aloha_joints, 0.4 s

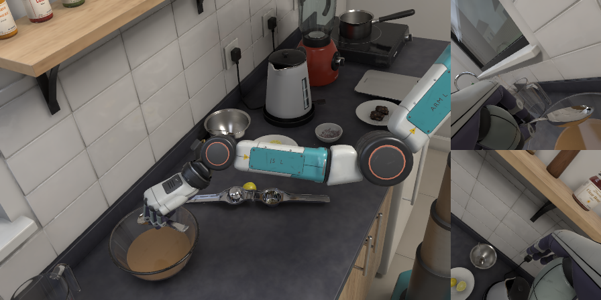R joints 95 10 -66 107 63 -113 84, 445 79 528, 0 0 -100, 100 0 0, 93, tips 15 -10 122, 21 103 119, 4 105 123, -13 105 119, -28 102 98. L joints 22 37 10 66 -4 -52 45, 553 654 178, 22 23 -95, -53 -79 -31, 0, tips 18 -50 120, 23 -58 122, 7 -47 121, -7 -29 64, -17 -31 56. Torso joints 654. Camera 7 1101 894, 47 -63 -62, -85 -52 -11
[0.391, 0.639, 0.171, 1.159, -0.078, -0.901, 0.792, 0.00, 0.018, -0.050, 0.120, 0.023, -0.058, 0.122, 0.007, -0.047, 0.121, -0.007, -0.029, 0.064, -0.017, -0.031, 0.056, 1.663, 0.174, -1.153, 1.859, 1.092, -1.980, 1.467, 1.00, 0.015, -0.010, 0.122, 0.021, 0.103, 0.119, 0.004, 0.105, 0.123, -0.013, 0.105, 0.119, -0.028, 0.102, 0.098, 0.654]

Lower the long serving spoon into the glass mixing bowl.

[0.410, 0.602, 0.156, 1.047, -0.148, -0.816, 0.835, 0.00, 0.018, -0.066, 0.111, 0.022, -0.048, 0.119, 0.005, -0.041, 0.116, -0.008, -0.029, 0.063, -0.016, -0.031, 0.057, 1.663, 0.175, -1.153, 1.859, 1.092, -1.980, 1.466, 1.00, 0.015, -0.010, 0.122, 0.021, 0.103, 0.119, 0.004, 0.105, 0.123, -0.013, 0.105, 0.119, -0.028, 0.101, 0.098, 0.654]
